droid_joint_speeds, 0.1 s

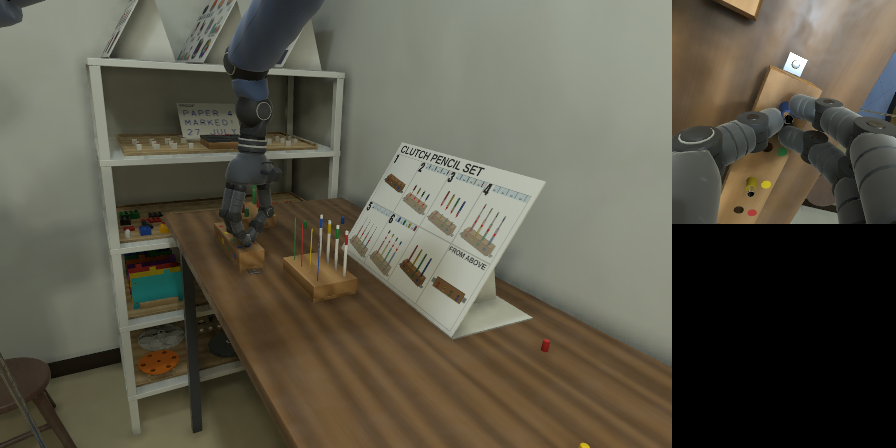R joints 111 19 -121 115 -62 14 -7, 622 -29 73, -10 -4 -99, -98 -16 11, 0, tips 0 -12 176, 15 14 178, -15 6 176. Torso joints 631. Base. Camera 178 -846 412, 62 72 -32, 77 -64 5

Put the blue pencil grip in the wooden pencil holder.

[0.00, 0.00, 0.00, 0.00, 0.00, 0.00, 0.00, 1.00, 0.000, 0.000, 0.000, 0.000, 0.000, 0.000, 0.000, 0.000, 0.000, 0.000, 0.000, 0.000, 0.00]
